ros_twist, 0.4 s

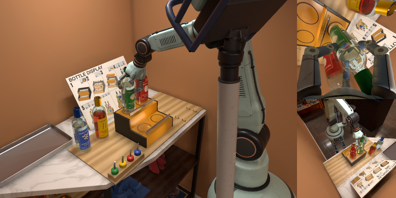R 530 131 267, 44 10 -89, 88 17 45, 57, tips 0 -33 145, 36 19 146, -32 17 146. Base. Camera -332 705 806, 67 -54 -51, -63 -78 -1

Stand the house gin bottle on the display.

twist: {linear: {x: 0.002, y: 0.000, z: -0.006}, angular: {x: 0.00, y: 0.00, z: 0.00}}
gripper: {position: 0.037}
thumb: {thumb_x: 0.000, thumb_y: -0.069, thumb_z: 0.028}
index: {index_x: 0.110, index_y: 0.048, index_z: 0.060}
middle: {middle_x: -0.110, middle_y: 0.044, middle_z: 0.065}
cmd_vel: {linear: {x: 0.000, y: 0.000}, angular: {z: 0.000}}
